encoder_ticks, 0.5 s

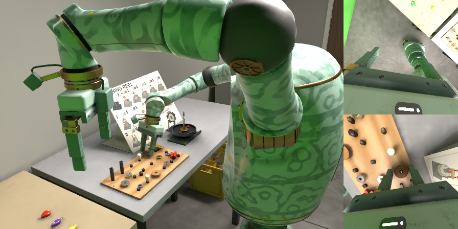R joints 60 58 -75 101 -127 72 -35, 475 -268 32, 17 25 -95, 83 -56 0, 45. L joints -3 132 18 105 164 -102 55, 390 372 401, 0 0 -100, 0 -100 0, 110. Torso joints 365. Base. Camera 148 848 670, 17 -91 -38, -98 -17 -4
2729,2705,1197,3194,606,2864,1653,45,2013,3555,2255,3240,3912,884,2675,110,365,0,0,2048

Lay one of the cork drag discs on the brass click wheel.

2727,2703,1197,3192,604,2864,1659,28,2013,3555,2256,3240,3912,884,2675,110,365,0,0,2048
